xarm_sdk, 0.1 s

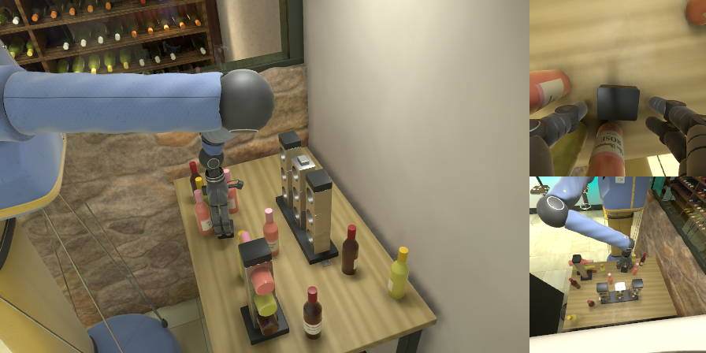R 573 -49 57, 0 0 -100, -24 -97 0, 84, tips 0 -54 177, 15 53 178, -15 52 178. Base. Camera 464 -1070 1010, 20 77 -61, 95 -31 -8
arm.set_servo_cartesian([573.1, -49.4, 56.9, 180.0, 0.0, -14.0])
arm.set_gripper_position(468)
arm.move_thumb(0.0, -54.2, 177.0)
arm.move_index(15.2, 52.6, 178.5)
arm.move_middle(-15.2, 51.7, 178.3)
base.move(0.0, 0.0, 0.0)

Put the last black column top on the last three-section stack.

arm.set_servo_cartesian([573.1, -49.6, 39.7, 180.1, -0.1, -14.0])
arm.set_gripper_position(423)
arm.move_thumb(0.0, -50.2, 176.9)
arm.move_index(15.2, 48.5, 178.5)
arm.move_middle(-15.2, 46.7, 178.3)
